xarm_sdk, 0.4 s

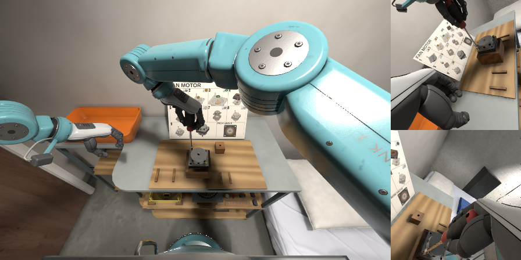R 460 17 263, 4 -4 -100, -30 -95 3, 18, tips 15 29 124, 23 62 125, 6 61 123. L 398 287 202, -1 -1 -100, -76 65 0, 31, tips 15 -24 124, 24 -70 125, 6 -70 125. Base. Head 0 47. Camera 143 0 575, 68 0 -73, 0 -100 0
right.set_servo_cartesian([459.8, 16.5, 263.1, 178.4, -3.1, -17.4])
right.set_gripper_position(158)
right.move_thumb(15.3, 28.6, 124.0)
right.move_index(23.1, 61.9, 125.0)
right.move_middle(5.5, 61.0, 123.3)
left.set_servo_cartesian([398.0, 286.6, 202.0, 179.9, -0.5, -130.2])
left.set_gripper_position(275)
left.move_thumb(15.3, -23.6, 124.1)
left.move_index(24.1, -69.6, 125.3)
left.move_middle(6.0, -69.8, 125.2)
base.move(0.0, 0.0, 0.0)
head.move(0.0, 47.1)

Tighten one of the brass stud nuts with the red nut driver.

right.set_servo_cartesian([457.3, 13.2, 265.8, 178.5, -3.5, 0.0])
right.set_gripper_position(25)
right.move_thumb(17.2, 42.4, 120.6)
right.move_index(22.0, 53.9, 122.5)
right.move_middle(6.1, 56.3, 121.6)
left.set_servo_cartesian([398.1, 286.7, 201.8, 179.9, -0.6, -130.2])
left.set_gripper_position(271)
left.move_thumb(14.6, -23.5, 124.1)
left.move_middle(5.9, -69.8, 125.2)
head.move(0.1, 47.2)
